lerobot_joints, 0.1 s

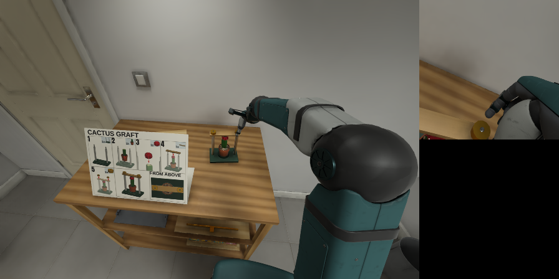R joints -17 18 98 25 25, 626 207 185, -1 26 -96, 100 -4 -3, 26, tips 15 18 125, 15 76 126, 6 44 74. Torso joints 567. Base. Head 14 43. Camera 21 193 674, 71 18 -68, 25 -97 0
{"j1.pos": -17.4, "j2.pos": 18.5, "j3.pos": 98.2, "j4.pos": 25.1, "j5.pos": 25.1, "grip.pos": 28, "thumb_x.pos": 14.6, "thumb_y.pos": 18.5, "thumb_z.pos": 124.7, "index_x.pos": 15.0, "index_y.pos": 76.0, "index_z.pos": 125.9, "middle_x.pos": 6.4, "middle_y.pos": 43.8, "middle_z.pos": 74.2, "t1.pos": 567.0, "forward.pos": 0.0, "left.pos": 0.0, "turn_left.pos": 0.0, "pan.pos": 14.2, "tilt.pos": 43.1}

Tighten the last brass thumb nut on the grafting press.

{"j1.pos": -17.4, "j2.pos": 17.0, "j3.pos": 97.1, "j4.pos": 27.7, "j5.pos": 25.1, "grip.pos": 41, "thumb_x.pos": 14.7, "thumb_y.pos": 9.3, "thumb_z.pos": 124.5, "index_x.pos": 14.6, "index_y.pos": 83.9, "index_z.pos": 125.8, "middle_x.pos": 6.4, "middle_y.pos": 43.8, "middle_z.pos": 74.3, "t1.pos": 567.0, "forward.pos": 0.0, "left.pos": 0.0, "turn_left.pos": 0.0, "pan.pos": 14.2, "tilt.pos": 43.1}
